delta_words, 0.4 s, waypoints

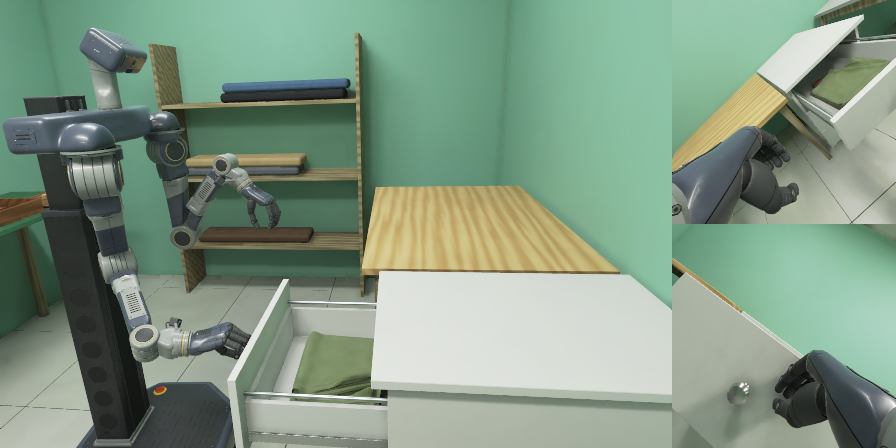R -247 635 971, 70 71 10, 70 -71 9, 6, tips 15 36 124, 21 58 126, 4 57 125, -12 58 121, -28 60 109. L -256 444 1415, 5 100 -1, -96 5 29, 31, tips 15 -24 124, 21 -70 125, 4 -70 125, -13 -71 122, -28 -73 109. Base. Camera 747, -1 30 95, 100 4 0

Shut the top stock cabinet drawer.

R right 162 near 21 tipaway 0 open 2t500500501i500500500m499503501r499503501l500500500 L right 0 tipaway 0 close 1t500500500i500500500m501499500r500500500l500500500 B500500500
